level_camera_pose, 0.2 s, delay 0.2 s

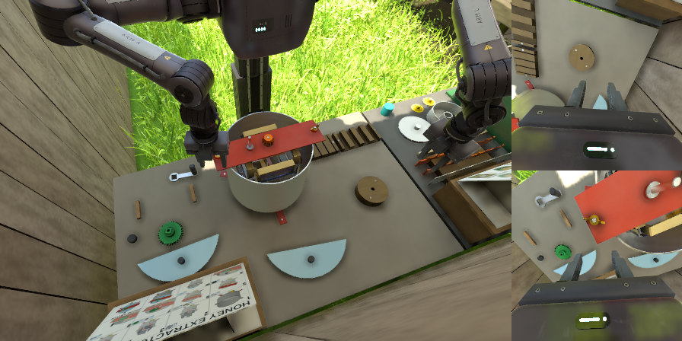R -134 630 418, 0 100 0, 100 0 -3, 54. L 491 620 413, 0 100 0, 46 0 -89, 39. Base. Camera 945, -1 85 53, 100 1 0
R466657355500600500600500497054 L623655353500600500546500411039 B500500500

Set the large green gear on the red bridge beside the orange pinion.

R448671344500600499600500497054 L623655353500600501546500411039
